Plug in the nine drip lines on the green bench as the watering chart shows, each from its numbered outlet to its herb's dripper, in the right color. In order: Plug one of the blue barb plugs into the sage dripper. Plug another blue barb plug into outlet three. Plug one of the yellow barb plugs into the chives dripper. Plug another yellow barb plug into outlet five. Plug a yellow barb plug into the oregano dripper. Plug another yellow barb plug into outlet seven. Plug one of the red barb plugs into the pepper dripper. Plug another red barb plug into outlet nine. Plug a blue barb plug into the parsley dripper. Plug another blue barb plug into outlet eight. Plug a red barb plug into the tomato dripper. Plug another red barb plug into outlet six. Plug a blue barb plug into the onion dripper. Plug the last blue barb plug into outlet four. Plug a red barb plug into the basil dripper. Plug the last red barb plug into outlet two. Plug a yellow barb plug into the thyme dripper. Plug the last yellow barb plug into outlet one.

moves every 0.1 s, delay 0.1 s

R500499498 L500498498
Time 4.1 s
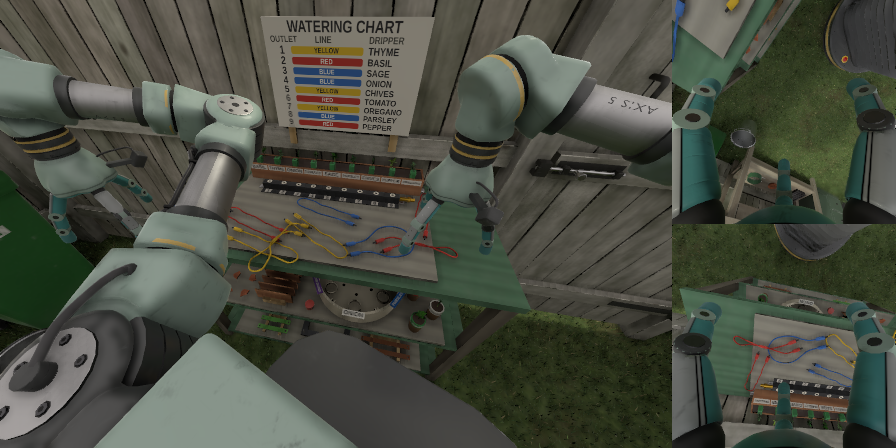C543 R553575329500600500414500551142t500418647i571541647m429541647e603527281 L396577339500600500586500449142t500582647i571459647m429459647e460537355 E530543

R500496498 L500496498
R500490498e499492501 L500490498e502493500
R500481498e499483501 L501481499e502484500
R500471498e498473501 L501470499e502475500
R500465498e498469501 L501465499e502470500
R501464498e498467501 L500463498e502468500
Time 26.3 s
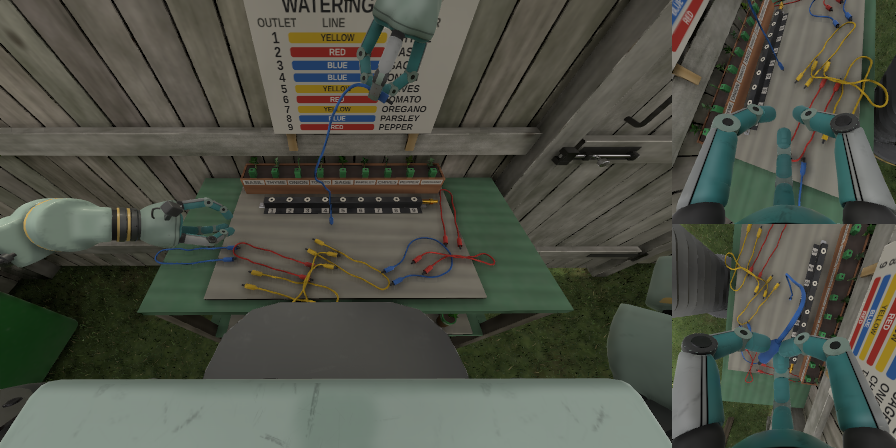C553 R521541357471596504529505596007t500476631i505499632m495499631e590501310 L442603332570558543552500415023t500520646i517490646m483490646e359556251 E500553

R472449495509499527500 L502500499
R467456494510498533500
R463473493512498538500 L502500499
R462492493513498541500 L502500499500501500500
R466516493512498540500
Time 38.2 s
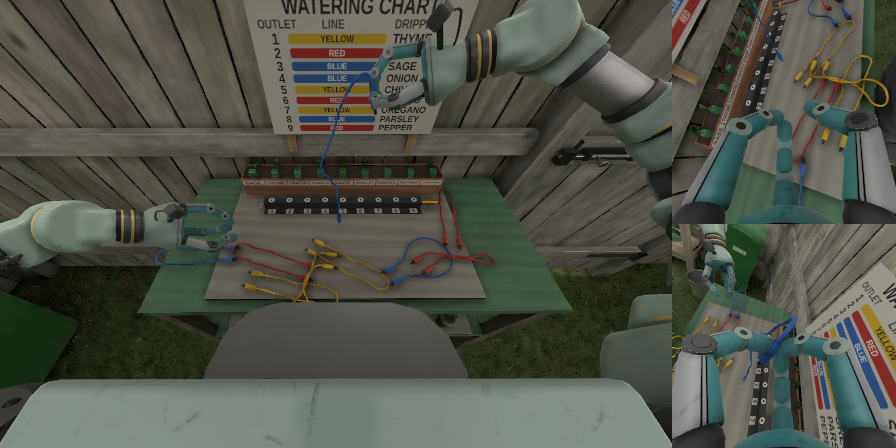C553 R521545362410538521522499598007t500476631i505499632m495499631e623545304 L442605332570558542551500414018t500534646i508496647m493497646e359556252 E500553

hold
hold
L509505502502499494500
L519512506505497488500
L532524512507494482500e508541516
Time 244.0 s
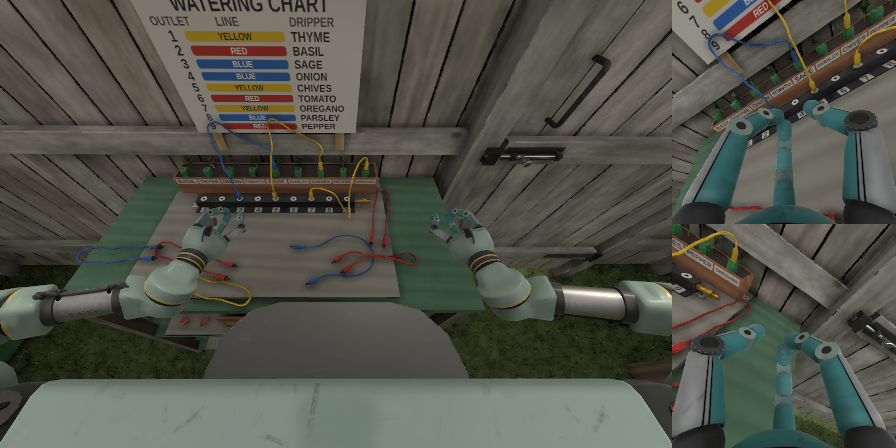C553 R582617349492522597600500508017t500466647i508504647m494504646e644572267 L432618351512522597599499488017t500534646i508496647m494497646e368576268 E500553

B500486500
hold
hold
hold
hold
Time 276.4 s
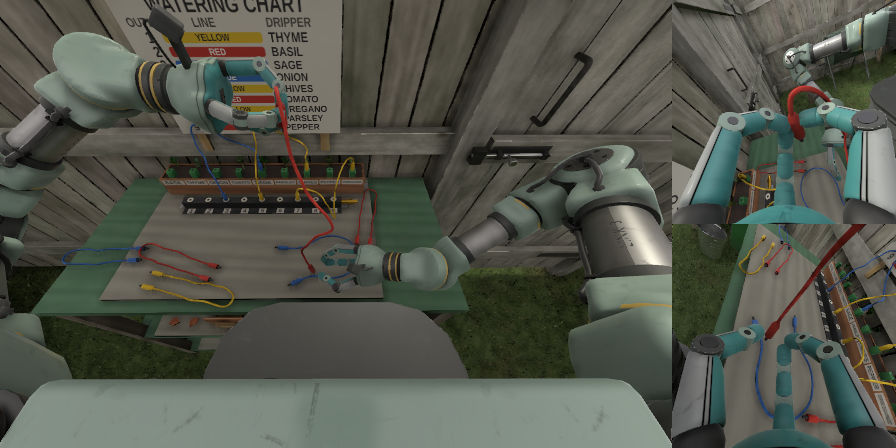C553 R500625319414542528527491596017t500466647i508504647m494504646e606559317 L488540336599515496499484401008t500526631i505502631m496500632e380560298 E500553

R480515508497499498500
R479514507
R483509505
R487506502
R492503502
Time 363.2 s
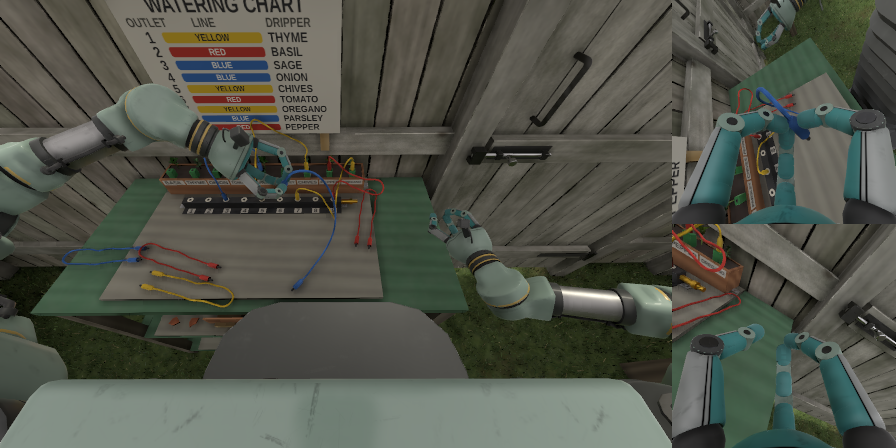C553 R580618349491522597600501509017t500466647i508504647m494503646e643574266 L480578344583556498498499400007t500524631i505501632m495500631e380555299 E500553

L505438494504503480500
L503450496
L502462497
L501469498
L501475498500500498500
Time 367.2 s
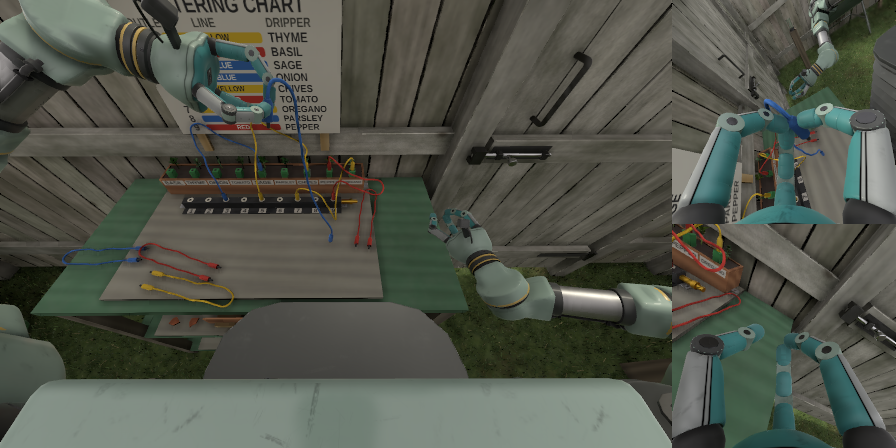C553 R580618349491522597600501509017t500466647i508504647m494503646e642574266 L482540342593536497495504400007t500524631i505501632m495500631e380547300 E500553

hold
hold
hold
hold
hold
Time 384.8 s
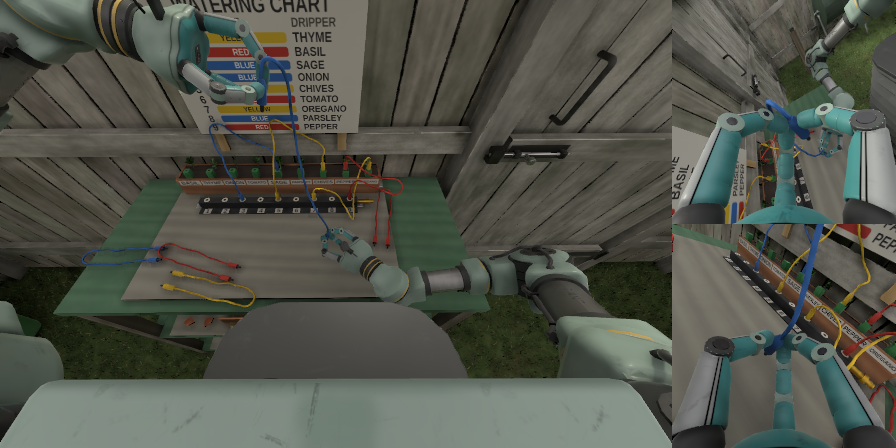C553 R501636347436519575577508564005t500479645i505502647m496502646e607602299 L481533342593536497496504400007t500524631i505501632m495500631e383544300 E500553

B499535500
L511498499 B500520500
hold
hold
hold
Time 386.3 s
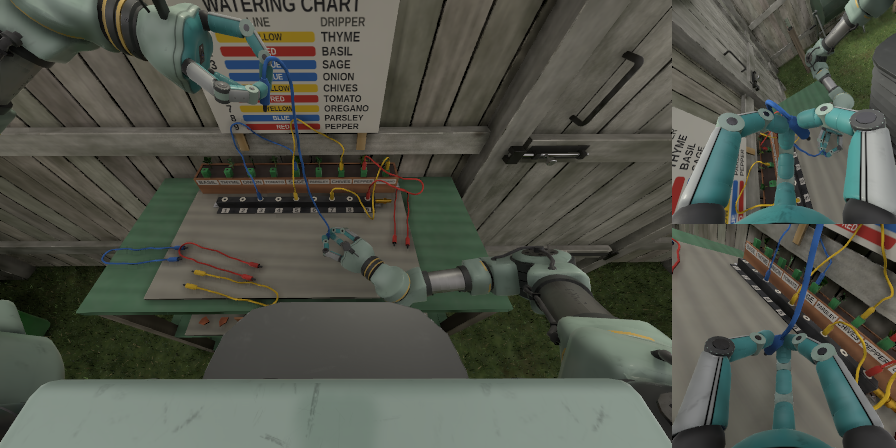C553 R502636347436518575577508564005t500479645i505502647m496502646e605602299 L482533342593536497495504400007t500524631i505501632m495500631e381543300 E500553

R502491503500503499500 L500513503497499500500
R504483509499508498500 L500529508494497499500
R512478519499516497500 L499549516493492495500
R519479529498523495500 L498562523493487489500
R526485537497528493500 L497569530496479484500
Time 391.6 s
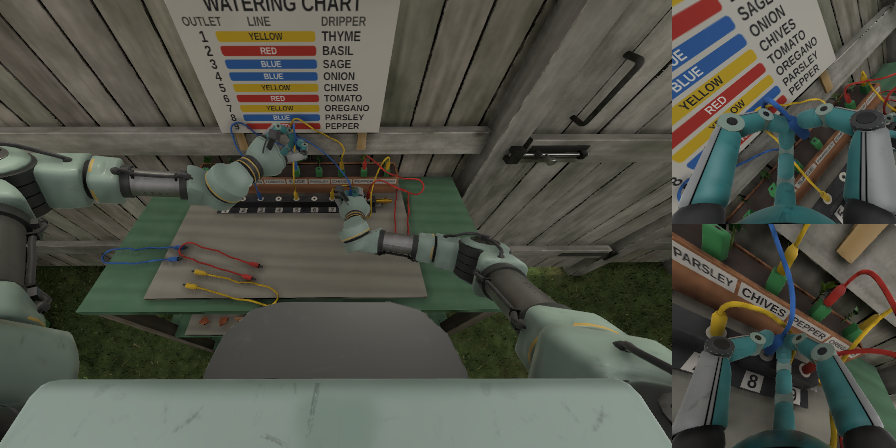C553 R520639393504529596600496497004t500479645i506502647m496502646e581606309 L478584389552507585585504447007t500524631i505501632m495500631e390551310 E500553

Rt500480499i501502500m498501499
Rt500482498
Rt500480498i500504500
Rt500496501
Rt500505503
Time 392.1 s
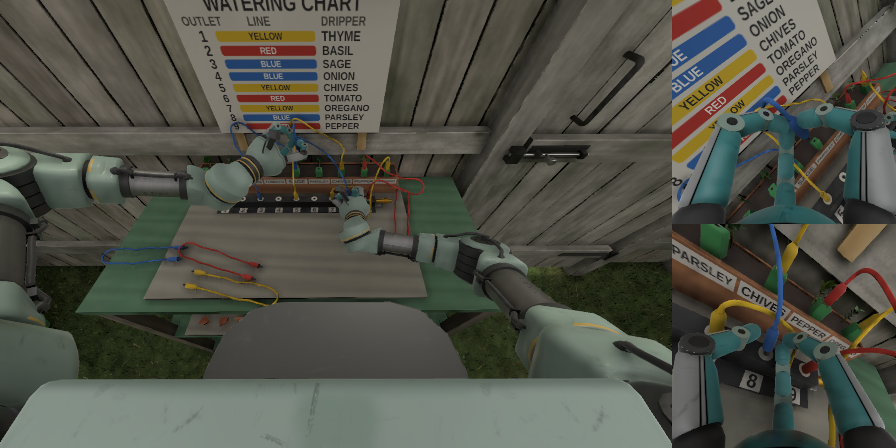C553 R521639393504529596600496497021t500460643i508503647m493502646e581606308 L478584389552507585585504448007t500524631i505501632m495500631e390551309 E500553

Rt500509503
Rt500507502
hold
hold
hold
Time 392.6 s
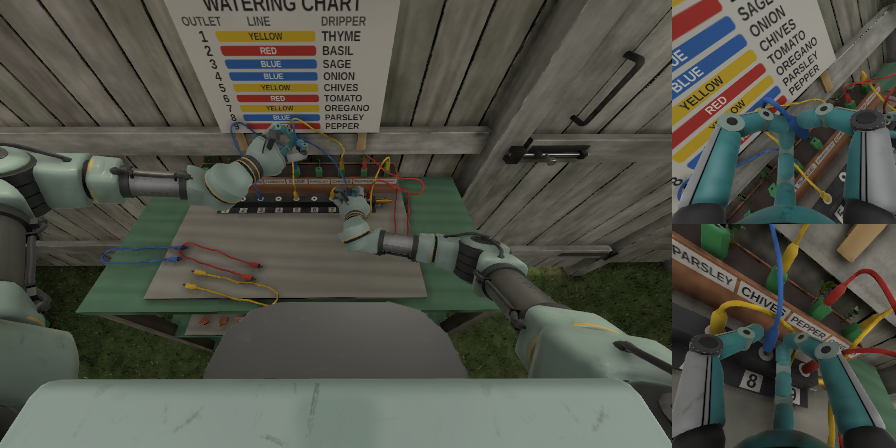C553 R521639393504529596600496497017t500466647i508503647m493503646e581606308 L478584389552507585585504448007t500524631i505501632m495500631e390551309 E500553

hold
R501498499496502501500
R502497499490504502500
R502496500480508505500e492484513
R502495500471511507500e488475521
R500494500464514508500e481470525
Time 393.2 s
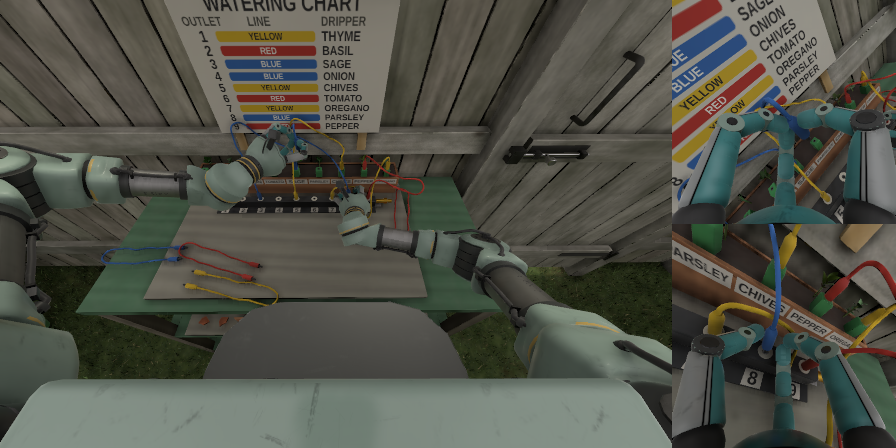C553 R521639393508540591600498493017t500466647i508503647m493503646e580605309 L478584389552507585585504448007t500524631i505501632m495500631e390551309 E500553

R499494500460515509500e475471525
R498494500459515509500
R497494500460514509500
R496495500466512508500
R496495500473510507500
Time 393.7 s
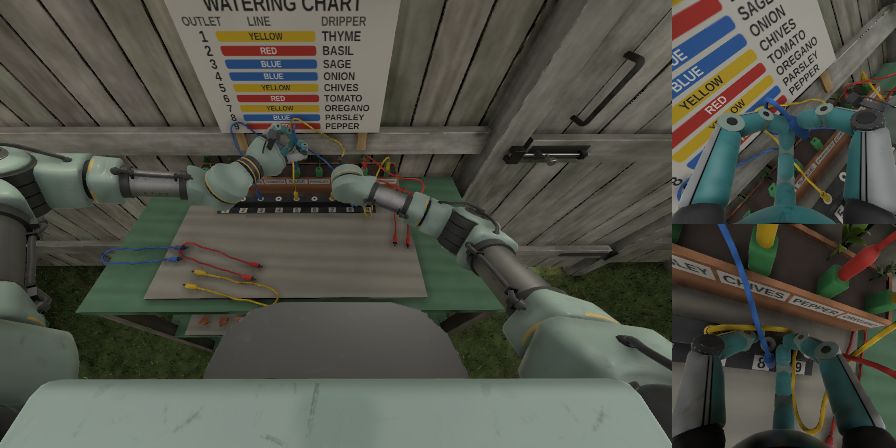C553 R521639393516579559596501473017t500466647i507503647m493503646e572594318 L478584389552507585585504448007t500524631i505501632m495500631e390551309 E500553

R497497499483506505500
hold
hold
hold
hold
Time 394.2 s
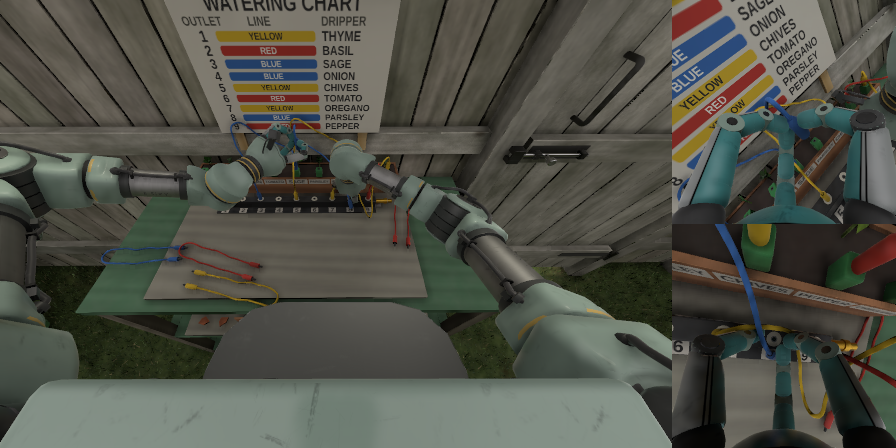C553 R520639392514590541594500467017t500466647i508503647m493503646e565589322 L478584389552507585585504448007t500524631i505501632m495500631e390551309 E500553

R501498499
hold
Rt500505500i496499500m503499501
Rt500506500i495498500
R500498499t500506500m504499501
Rt500506500i493497499m506498500
R500499499t500506500m507497499
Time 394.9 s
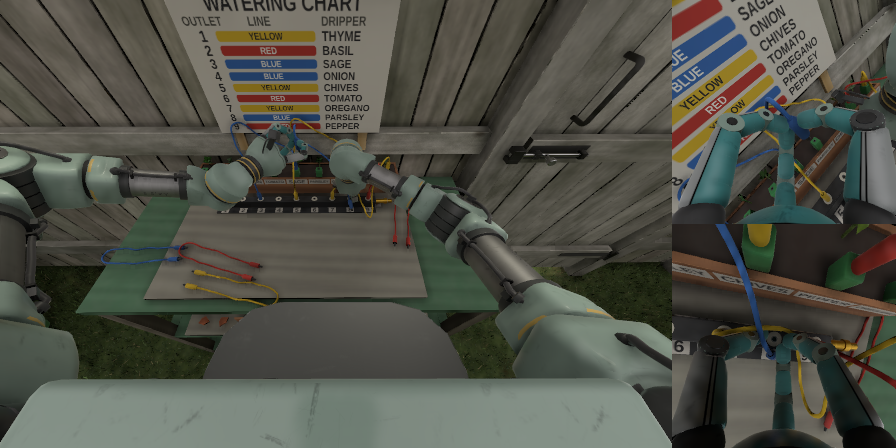C553 R520639393514590541594500467012t500472647i507503648m493503648e565589322 L478584389552507585585504448007t500524631i505501632m495500631e390551309 E500553

Rt500506500
Rt500506499
Rt500506500
Rt500506500
Rt500505500
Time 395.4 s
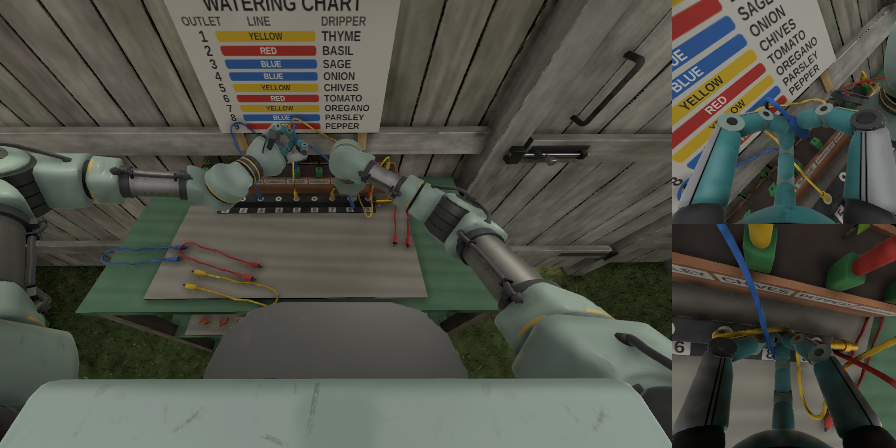C553 R520639393514590541594500467005t500480647i507502650m494501649e565589322 L478584389552507585585504448007t500524631i505501632m495500631e390551309 E500553

Rt500506500
Rt500506500
Rt500506500
Rt500506499
Rt500507499
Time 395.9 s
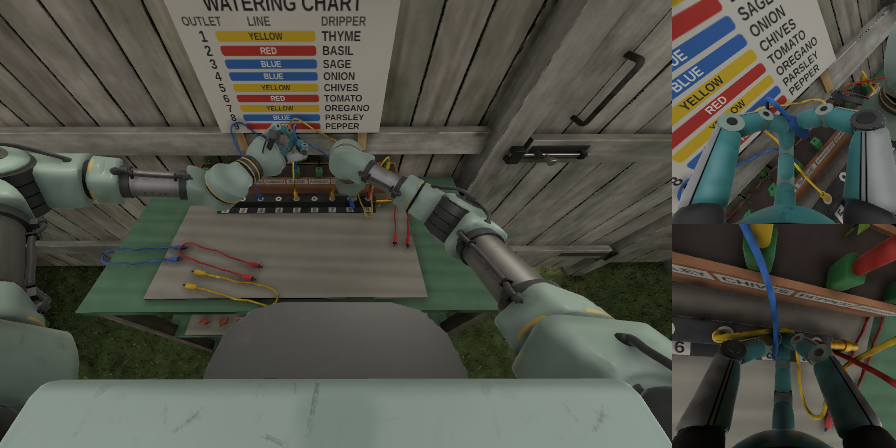C553 R520639393514590541594500467001t500488647i506502650m494501650e565589322 L478584389552507585585504448007t500524631i505501632m495500631e390551309 E500553

Rt500507499
hold
Rt500507499
Rt500508499
Rt500507498
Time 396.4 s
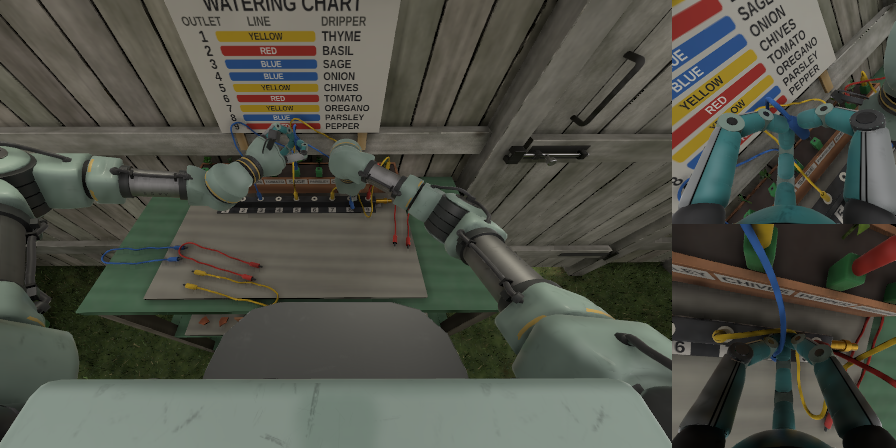C553 R520639393514590541594500467000t500492648i507503650m494502650e565588322 L478584389552507585585504448007t500524631i505501632m495500631e390551309 E500553

Rt500517490i476486483m523487483
Rt500529478i462478463m538479463
R502498498t500537468i454473445m545474445
hold
hold
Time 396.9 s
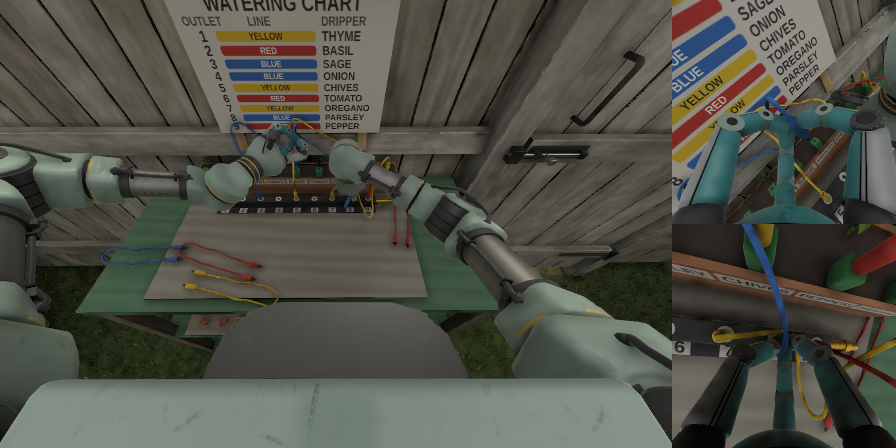C553 R520639393514590541594500467000t500496647i505504649m495504649e565589322 L478584389552507585585504448007t500524631i505501632m495500631e390551309 E500553

Rt500535470
Rm544473446
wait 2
Rt500507491i481488484m518488484
Rt500488498i503501499m496501499
Rt500487498i503501498m497501498
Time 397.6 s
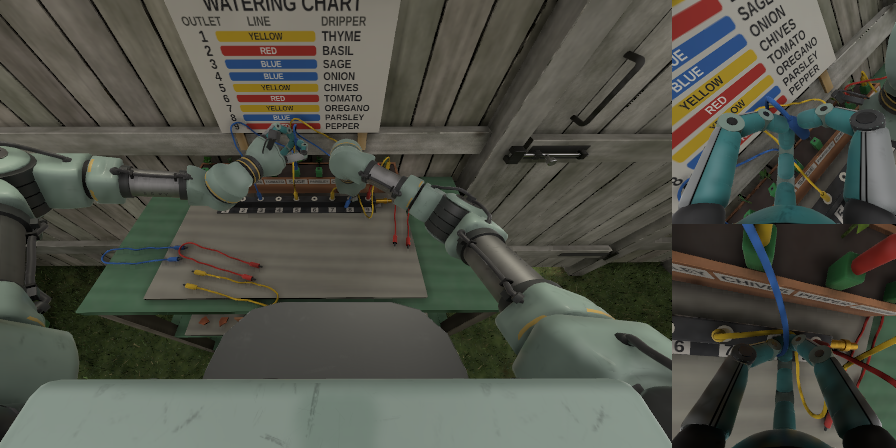C553 R520639393514590541594500467000t500495646i505504649m495504649e565589322 L478584389552507585585504448007t500524631i505501632m495500631e390551309 E500553

Rt500482501i501502498m500501497
Rt500479503i500501499
Rt500484502
hold
hold
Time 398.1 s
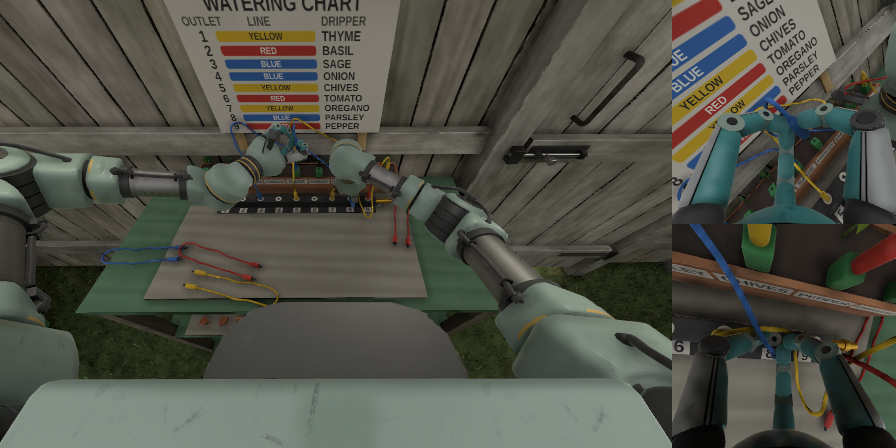C553 R520639393514590541594500467014t500471647i507503646m493503646e565589322 L478584389552507585585504448007t500524631i505501632m495500631e390551309 E500553

hold
Rt500498500
hold
hold
hold
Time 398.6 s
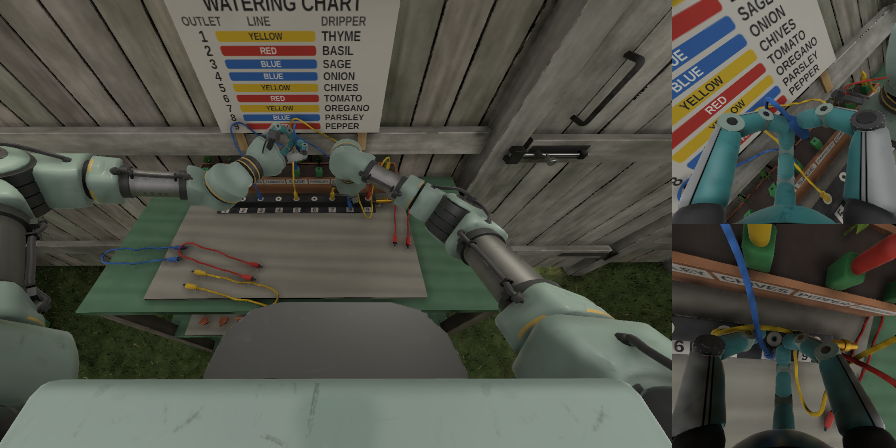C553 R520639393514590541594500467016t500468646i507503647m493503646e565589322 L478584389552507585585504448007t500524631i505501632m495500631e390551309 E500553

hold
hold
hold
R501498498
R499495495
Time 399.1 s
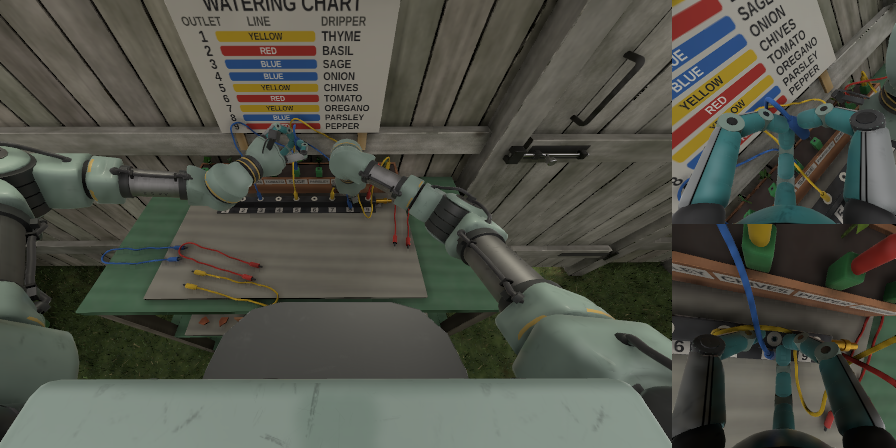C553 R520639393514590541594500467016t500467646i507503647m493503646e565589322 L478584389552507585585504448007t500524631i505501632m495500631e390551309 E500553

R498491489
R498485478
R500479468501499500500
R503476461505494500500
R507475459512487500500 L501497497500501500500
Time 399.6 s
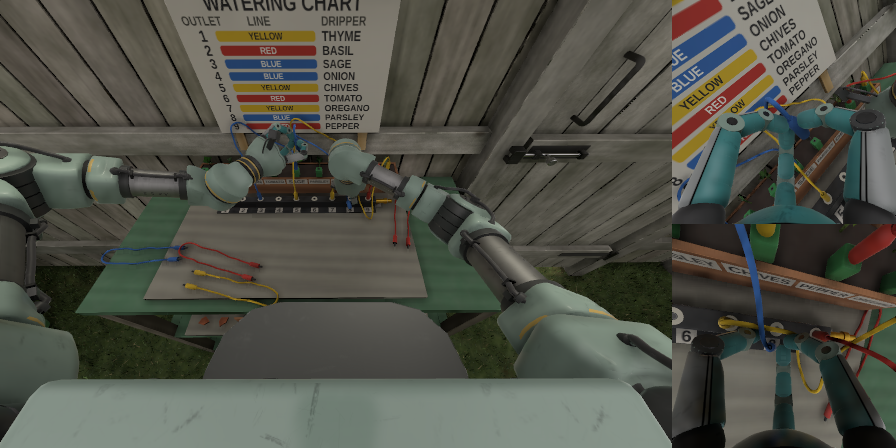C553 R519635388514590542594500467017t500466647i507504647m493503646e568589321 L478584389552507585585504447007t500524631i505501632m495500631e390551309 E500553

R511477458520482499500 L502491488499504497500
R514480457526479498500 L504484477499509493500
R516483454532479500500e558525466 L509476465497518489500
R517486451536479502500 L513472457496526487500
R518490449536480505500 L517473456496530490500
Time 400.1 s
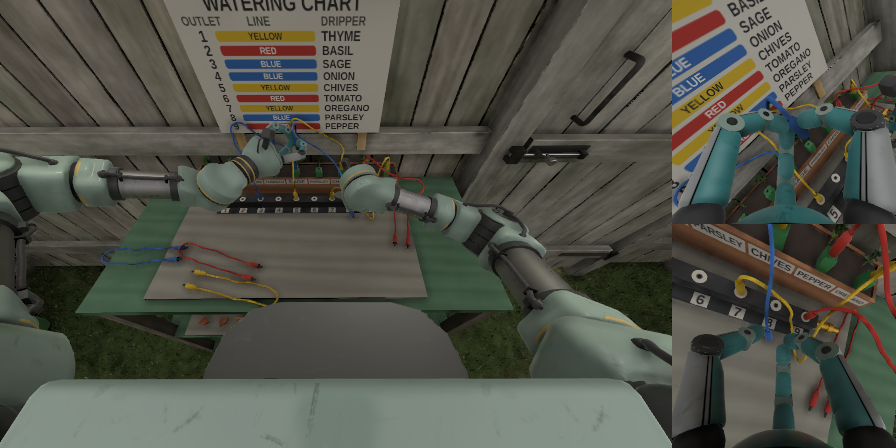C553 R522627373504576565599504488017t500466647i507504647m493503646e586594315 L479581384559505581581498441007t500524631i505501632m495500631e387551306 E500553

R518494450534480507500 L518477460497530495500
R518499452531480508500 L518483469498526499500
R517503454528479507500 L514488479499520502500
R515508454525478506500 L512491485500515504500
R513513455522477504500 L510490487501513505500e508554494
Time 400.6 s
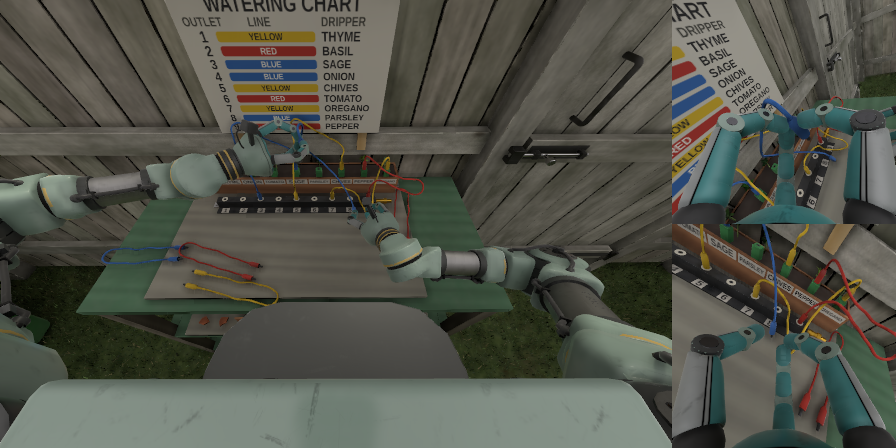C553 R528624357480541589598511517017t500466647i507504647m493503646e610601296 L486573370584502554554489417007t500524631i505501632m495500631e380560298 E500553

R508517457517479502500 L516482482502517508500e514542503
R505519462512483500500 L522472475503523511500e518521514
R501514473 L527457471505524513500e519496523
L528448471506522512500e517475527
R500503494 L522448477506515509500e513469523
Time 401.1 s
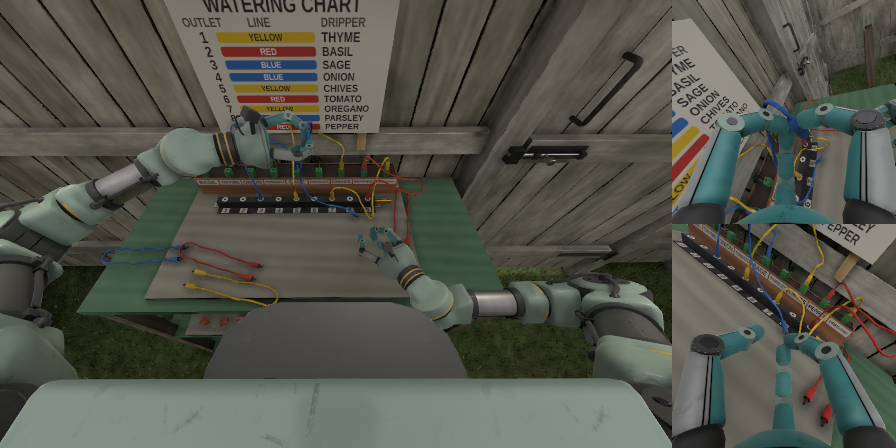C553 R530630342457521588590507542017t500466647i507504647m493503646e623599282 L493566363594511534534496406007t500524631i505501632m495500631e383572300 E500553

R500500498501499500500 L515454483504509505500
L508463490
L504468494
L502473497
R500499499 L501476498
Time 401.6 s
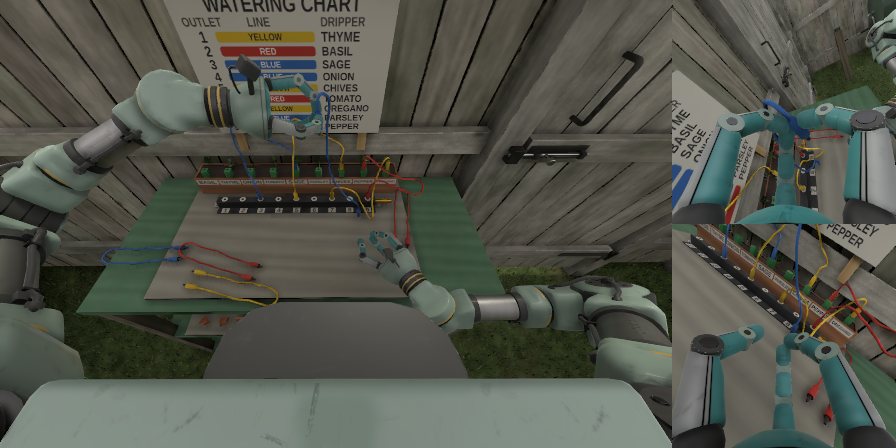C553 R530631340455520587589507544017t500466647i507504647m493503646e623599281 L498550356596517522521503402007t500524631i505501632m495500631e387562306 E500553

L500479498
L500480498
L500481498
L500482498
L500482498
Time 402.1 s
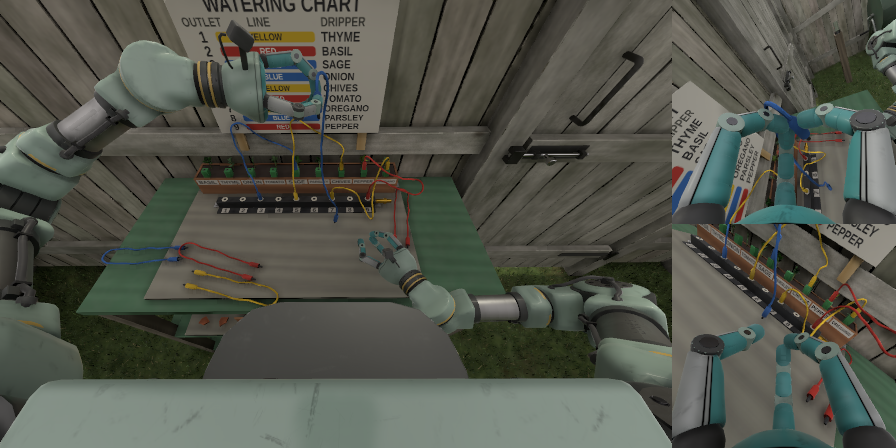C553 R530631340455520587589507544017t500466647i507504647m493503646e623599281 L499542356596517521521503402007t500524631i505501632m495500631e387557307 E500553

L500482499
L500482499
L500483499
L501485498
L501487498
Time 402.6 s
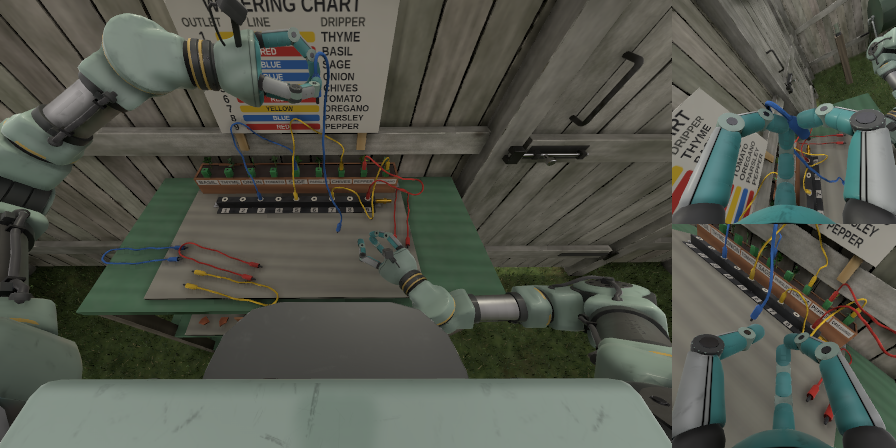C553 R530631340455520587589507544017t500466647i507504647m493503646e623599281 L498536356596517521521503402007t500524631i505501632m495500631e388554308 E500553

hold
hold
hold
hold
hold
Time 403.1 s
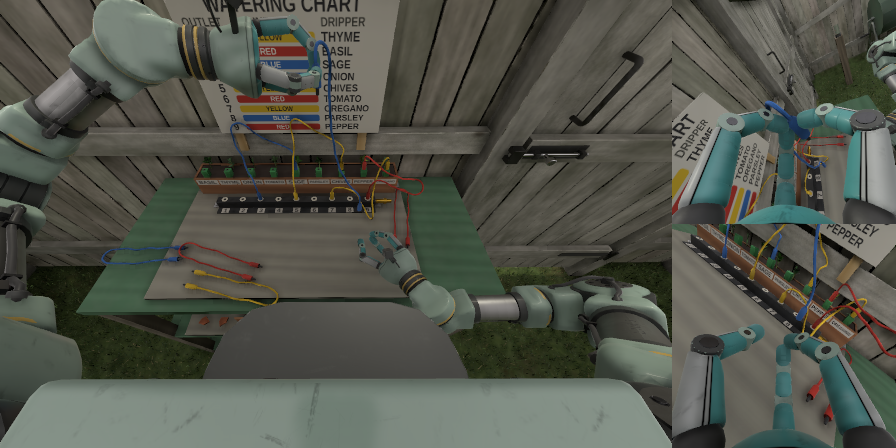C553 R530631340455520587589507544017t500466647i507504647m493503646e623599281 L499533356596517521521503402007t500524631i505501632m495500631e388552308 E500553

hold
L499498498
R499498500
hold
L499499498
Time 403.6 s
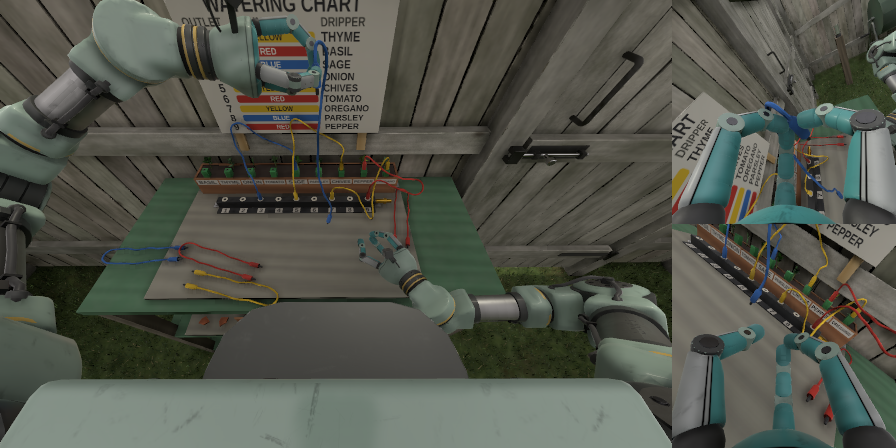C553 R530631340455520587589507544017t500466647i507504647m493503646e623599281 L498533356596517521521503402007t500524631i505501632m495500631e388552308 E500553

hold
hold
hold
hold
hold
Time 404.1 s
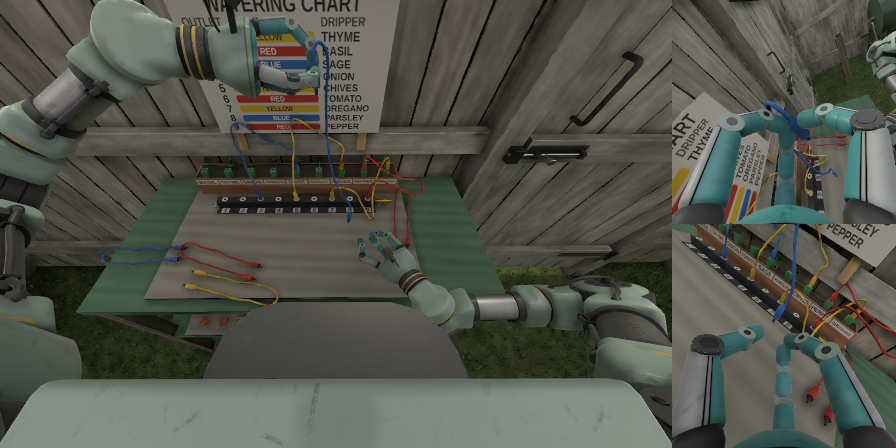C553 R530631341455520587589507544017t500466647i507504647m493503646e623599281 L498533356596517521521503402007t500524631i505501632m495500631e388552308 E500553

hold
hold
hold
hold
hold
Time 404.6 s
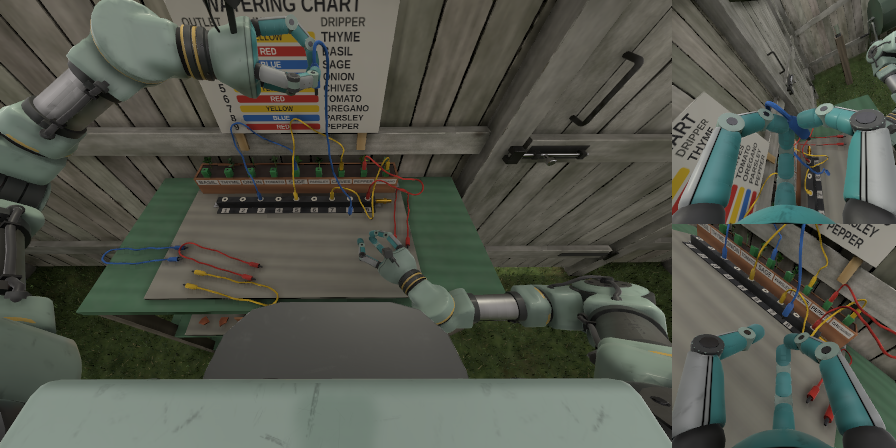C553 R530631341455520587589507544017t500466647i507504647m493503646e623599281 L498533356596517521521503402007t500524631i505501632m495500631e388552308 E500553

hold
hold
hold
hold
hold
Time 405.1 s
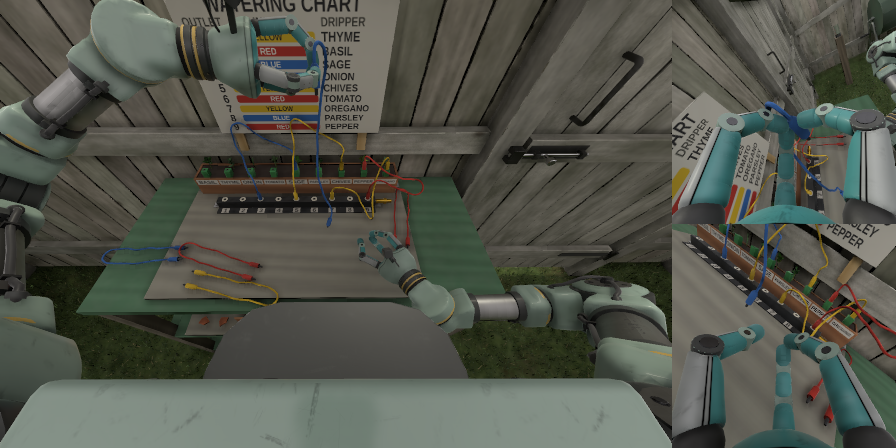C553 R530631341455520587589507544017t500466647i507504647m493503646e623599281 L498533356596517521521503402007t500524631i505501632m495500631e388552308 E500553

hold
hold
hold
hold
hold
